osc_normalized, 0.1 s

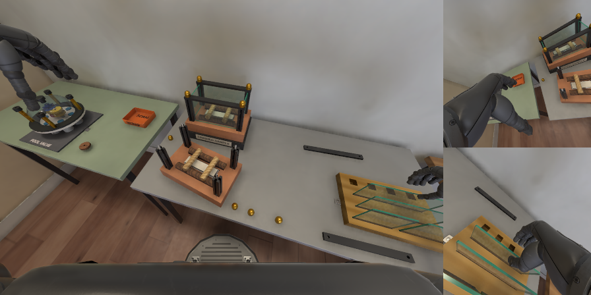R 274 -653 166, 0 0 -100, 98 -20 0, 34, tips 15 22 125, 21 72 126, 4 71 125, -12 72 122, -28 74 110. L 369 356 474, 0 0 -100, -100 0 0, 96, tips 15 12 123, 21 -106 124, 4 -106 125, -13 -107 122, -28 -104 102. Base. Head 0 51. Camera 66 -1 650, 62 0 -78, 0 -100 0

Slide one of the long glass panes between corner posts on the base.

[-0.001, -0.002, 0.000, 0.000, 0.000, 0.000, 0.29, 0.000, 0.000, 0.000, 0.000, 0.000, 0.000, 0.000, 0.000, 0.000, 0.000, 0.000, 0.000, 0.000, 0.000, 0.000, 0.000, 0.000, 0.000, 0.000, 0.000, 0.000, -1.00, 0.000, 0.000, 0.000, 0.000, 0.000, 0.000, 0.000, 0.000, 0.000, 0.000, 0.000, 0.000, 0.000, 0.000, 0.000, 0.000, 0.000, 0.000, 0.000, 0.000]
